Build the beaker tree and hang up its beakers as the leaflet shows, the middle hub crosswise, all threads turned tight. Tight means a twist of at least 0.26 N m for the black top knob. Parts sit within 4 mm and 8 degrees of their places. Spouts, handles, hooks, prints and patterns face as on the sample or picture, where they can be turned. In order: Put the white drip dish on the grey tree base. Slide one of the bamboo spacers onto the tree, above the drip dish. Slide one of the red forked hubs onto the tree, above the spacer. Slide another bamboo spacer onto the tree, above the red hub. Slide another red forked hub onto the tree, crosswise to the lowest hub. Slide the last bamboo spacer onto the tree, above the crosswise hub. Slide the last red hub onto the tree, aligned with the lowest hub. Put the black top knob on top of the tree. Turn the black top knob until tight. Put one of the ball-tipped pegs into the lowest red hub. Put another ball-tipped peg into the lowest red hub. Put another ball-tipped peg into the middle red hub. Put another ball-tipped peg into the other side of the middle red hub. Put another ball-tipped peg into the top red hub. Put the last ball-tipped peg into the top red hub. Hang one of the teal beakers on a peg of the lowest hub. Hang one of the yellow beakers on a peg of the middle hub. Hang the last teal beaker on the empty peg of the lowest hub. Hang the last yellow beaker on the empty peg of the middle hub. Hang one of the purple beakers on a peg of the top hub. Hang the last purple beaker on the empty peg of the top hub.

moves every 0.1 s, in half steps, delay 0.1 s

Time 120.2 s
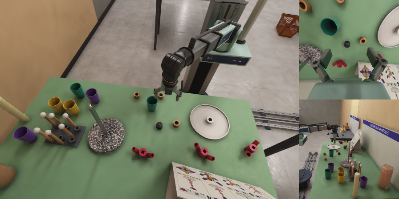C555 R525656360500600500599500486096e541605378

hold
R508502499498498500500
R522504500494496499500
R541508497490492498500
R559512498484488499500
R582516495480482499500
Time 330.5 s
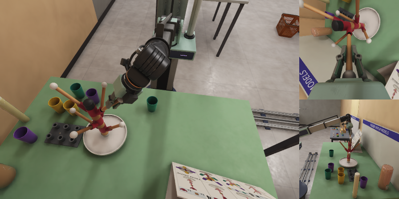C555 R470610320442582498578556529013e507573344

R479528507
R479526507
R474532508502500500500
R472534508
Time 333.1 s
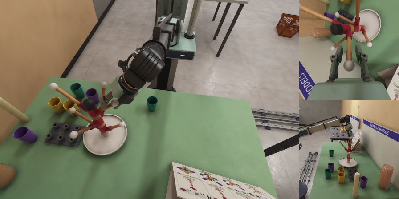C555 R468612323442581499578556529037e505576346

R545432548487504494500
R516464588477508490500
R484504617470510487500
R462530628466510486500
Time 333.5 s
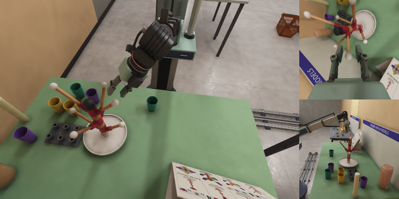C555 R474602331444583494580555523037e510566353

R451548626466510486500
R443556624466510486504
R437562619466512486500
R434566617466512486515
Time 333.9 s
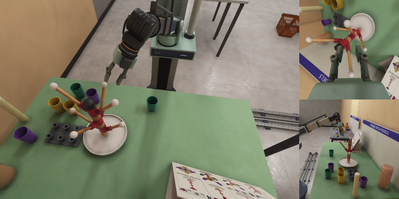C555 R466609351450585481585552508041e502571380

R427570609466512486500
R424572605464512486512
R418574600464512486500
R417574598465512488512
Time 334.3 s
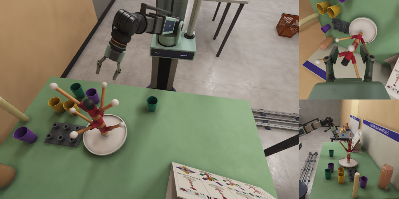C555 R454621368456584467589545493063e490582404

R413576595465512488500
R412578591465512488512
R410578588465512488500
R410578588465512488509
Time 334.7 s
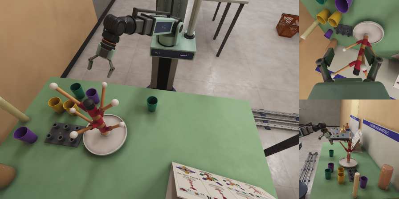C555 R440633383459579454591535479086e478596425

R409580586465514488500
R407580586465514490500
R407582584465514490500
R405582581465512490500
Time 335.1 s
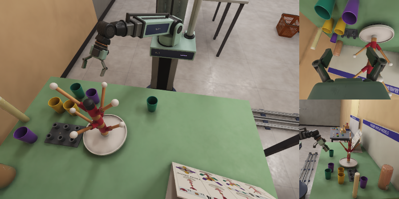C555 R425646396461572442592524467094e466610443

R406584580465512488500
R403588573465512488500
R403594561467512488500
R405598545471512491500
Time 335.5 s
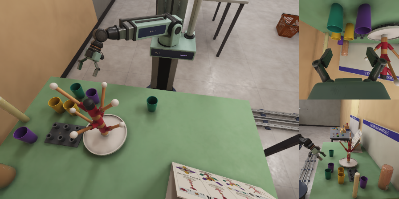C555 R411658407462563433591512459094e454625458

R418594519479510492500
R432584497485508495500
R452566482
R469546477
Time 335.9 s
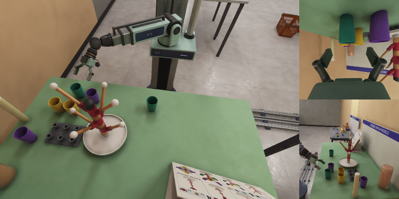C555 R396674411461555426588501453094e442641464

R485526481
hold
hold
hold
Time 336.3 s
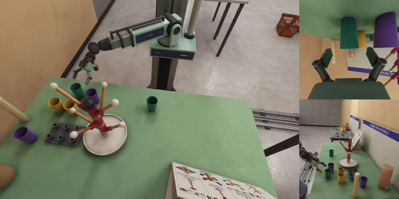C555 R393679408460554426588500453094e439647461

hold
R495510491
R491522480
R481538466500500498500
R477550456
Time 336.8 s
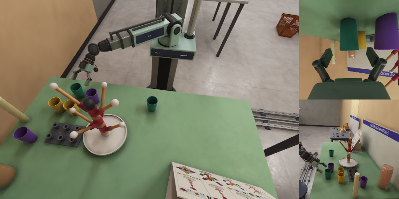C555 R393681406460554426588500453094e438648460

R475550455
R478544460
R483534469
R488526478
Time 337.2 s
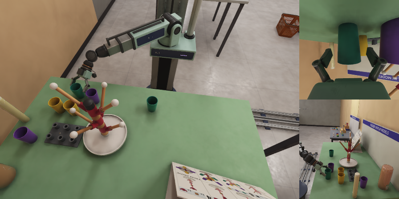C555 R389688399461555426588500453094e434654454

R492516485
hold
hold
R500502500500500500466
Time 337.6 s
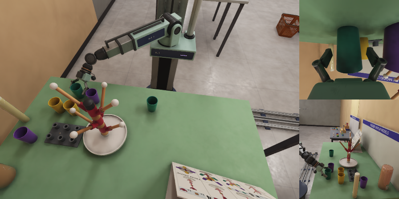C555 R388691397461555426588500453094e432656451

R500500500
hold
hold
hold
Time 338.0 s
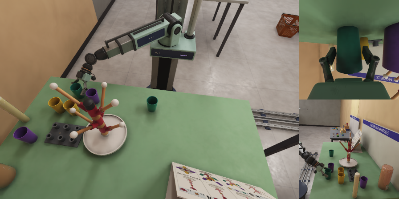C555 R388691397461555426588500453063e432657451

hold
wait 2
R500486500
R500470500
R500446498502500502500
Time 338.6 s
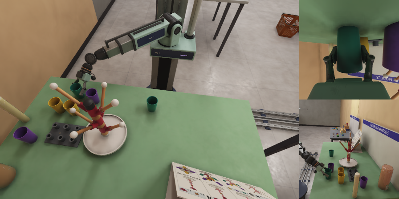C555 R388690397461555426588500453061e432656451

R501428496503500505500
R502414488510498514500
R504410478516498525500
R503420470523496534500
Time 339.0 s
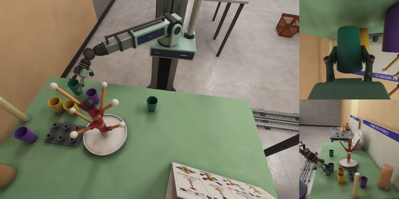C555 R388679396459555428588505453061e433648450

R504432466524496538500
R504444464526496541500
R504454464527496543500
R504458462527496543500
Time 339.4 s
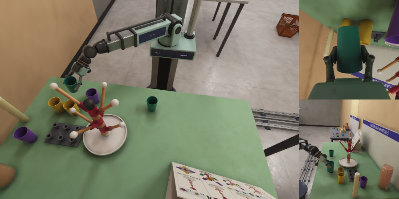C555 R389668391449555434586529457061e438638443

R504462462527496543500
R504464464527498543500
R504464462527496543500
R504466462527496543500
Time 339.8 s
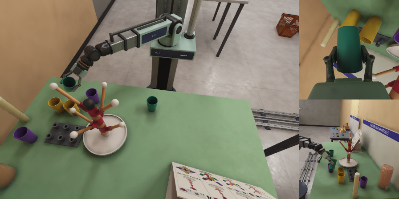C555 R389662385437551441576555465061e444635435

R504466462527496543500
R506468463527496543500
R506468464527496543500
R506468464528496541500
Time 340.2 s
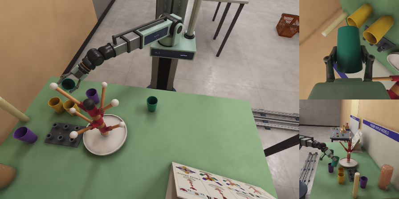C555 R390657380428544446563573475061e449634427

R504468462528496541500
R504468462528496541500
R504470462527496543500
R506468463527496543500
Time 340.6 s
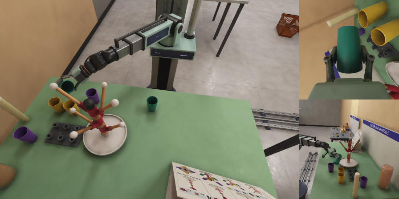C555 R391652373419533451542590491061e453634420

R506468463527496543500
R506468463527496543500
R506468463527496543500
R506470463527496543500
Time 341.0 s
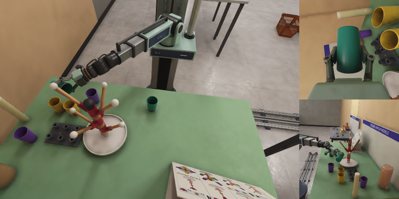C555 R392647367414520453520598506061e457636414

R506470463527496543500
R506470463527496543500
R507468461527496543500
R507468461529496543500
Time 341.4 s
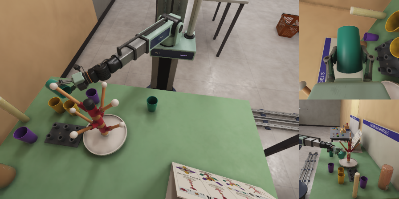C555 R393642361412506453496598521061e458638408

R506470463529496543500
R509470461527496543500
R509472461528496541500
R511472459528496541500
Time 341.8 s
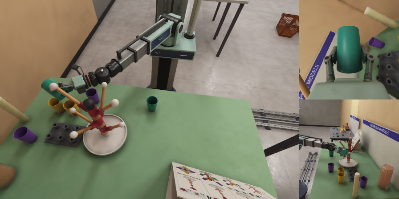C555 R394637355413493451473590535061e459641403

R511474461527496543500
R511476459527496543500
R511478459527496543500
R515484458527496543500
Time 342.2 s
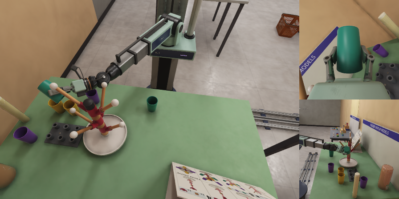C555 R396633349417481447453575547061e458643399

R519492457528496541500
R525510458524496537500
R531526461519496530500
R529534470
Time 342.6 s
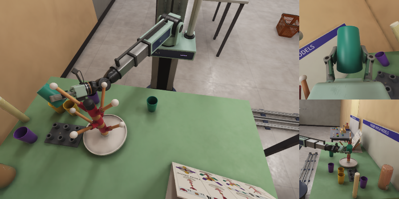C555 R399632342424471442437555555061e457647395

R525532482507498509500
R516524490
hold
hold
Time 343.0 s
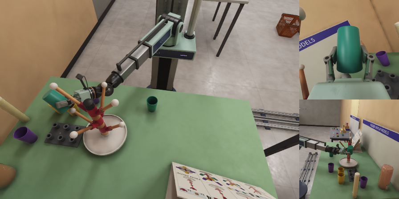C555 R403637339426469440434549556061e459653393

hold
hold
R506512499
R513524496498500500500
R524542492
